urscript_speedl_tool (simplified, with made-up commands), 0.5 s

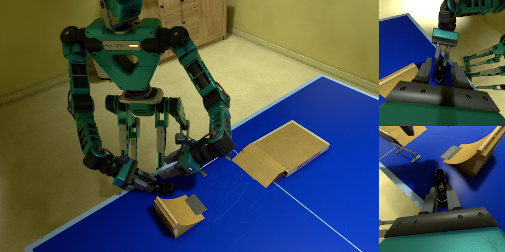R -174 757 563, 81 58 -11, -14 1 -99, 26. L -109 652 550, -81 57 11, 14 0 99, 48. Camera 1540, -3 66 75, 100 5 0

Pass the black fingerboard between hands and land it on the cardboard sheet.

right: speedl(in_tool([0.026, 0.000, -0.018, 0.00, 0.00, 0.00]), a=5)
right: rq_move(192)
left: speedl(in_tool([0.000, 0.000, 0.000, 0.00, 0.00, 0.00]), a=5)
left: rq_move(124)
